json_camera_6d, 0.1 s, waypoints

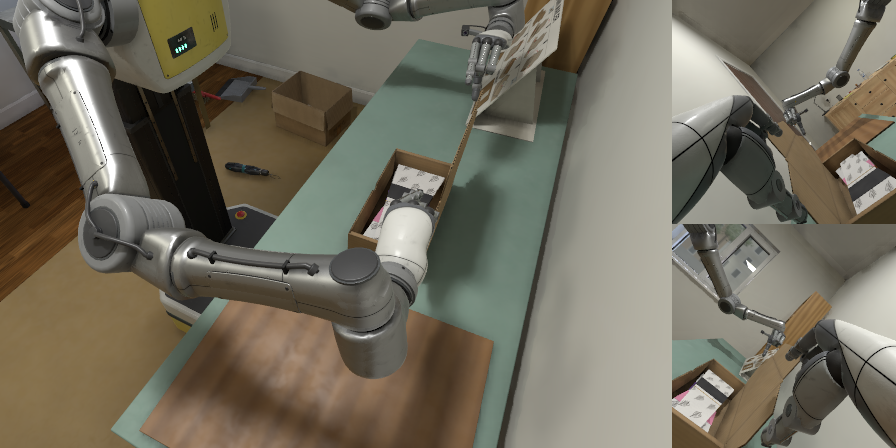R 116 6 631, 35 -2 94, 20 -98 -10, 64, tips 10 -4 134, 16 105 136, 6 47 80, -11 44 71. L 297 -301 886, -26 96 10, 38 1 93, 65, tips 9 5 134, 16 -106 136, 6 -47 81, -11 -44 71. Base. Camera 1525, 0 -65 -76
{"right": {"position": [0.116, 0.006, 0.631], "rotation": [-0.916, -0.218, 0.338, 0.196, -0.976, -0.097], "gripper": 0.064, "thumb": [0.010, -0.004, 0.134], "index": [0.016, 0.105, 0.136], "middle": [0.006, 0.047, 0.080], "ring": [-0.011, 0.044, 0.071]}, "left": {"position": [0.297, -0.301, 0.886], "rotation": [-0.889, -0.280, 0.362, 0.376, 0.006, 0.927], "gripper": 0.065, "thumb": [0.009, 0.005, 0.134], "index": [0.016, -0.106, 0.136], "middle": [0.006, -0.047, 0.081], "ring": [-0.011, -0.044, 0.071]}, "base": [0.000, 0.000, 0.000]}

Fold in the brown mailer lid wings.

{"right": {"position": [0.137, 0.007, 0.639], "rotation": [-0.945, -0.103, 0.311, 0.112, -0.994, 0.010], "gripper": 0.055, "thumb": [0.011, 0.001, 0.134], "index": [0.016, 0.098, 0.135], "middle": [0.006, 0.047, 0.080], "ring": [-0.011, 0.044, 0.071]}, "left": {"position": [0.306, -0.288, 0.880], "rotation": [-0.863, -0.304, 0.404, 0.426, -0.009, 0.905], "gripper": 0.053, "thumb": [0.011, -0.005, 0.134], "index": [0.016, -0.099, 0.135], "middle": [0.006, -0.047, 0.081], "ring": [-0.011, -0.043, 0.072]}, "base": [0.001, 0.000, 0.000]}
